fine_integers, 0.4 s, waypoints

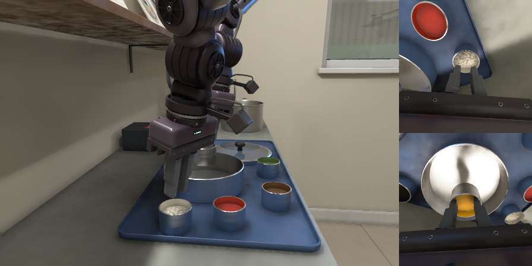R 493 4 105, 18 11 -98, -51 86 0, 29. L 521 184 81, 18 -10 -98, 49 87 0, 17. Base. Camera 423 607 280, 13 -96 -24, -99 -13 -1
49288,397,10518,-7749,28375,840,2853,52084,18429,8147,7510,28407,-782,1698,0,0,0

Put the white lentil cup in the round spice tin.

49347,389,7530,-7733,28366,866,3254,52143,18490,4934,7527,28435,-811,3198,-14,-7,0
